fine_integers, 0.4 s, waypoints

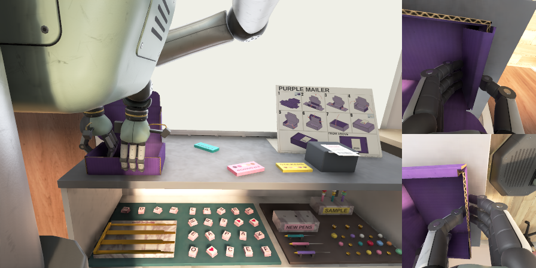R 432 0 754, 6 10 -99, -100 -5 -7, 0, tips 0 -9 144, 23 6 146, 0 6 146, -23 5 146. L 516 133 748, 14 1 -99, -6 100 0, 20, tips 0 19 144, 23 -19 146, 0 -19 146, -23 -18 146. Base. Camera -163 -166 1029, 96 -4 -28, -4 -100 4
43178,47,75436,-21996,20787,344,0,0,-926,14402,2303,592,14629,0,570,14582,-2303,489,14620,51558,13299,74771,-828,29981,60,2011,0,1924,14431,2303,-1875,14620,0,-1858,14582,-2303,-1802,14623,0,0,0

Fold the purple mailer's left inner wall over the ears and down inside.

43205,99,75410,-22020,20774,291,0,0,1374,13102,2303,-1181,13661,0,-518,14115,-2303,-663,14079,51540,13975,74510,-797,29988,125,0,0,-521,13278,2303,-380,14073,0,-610,14110,-2303,-459,14131,12,16,4
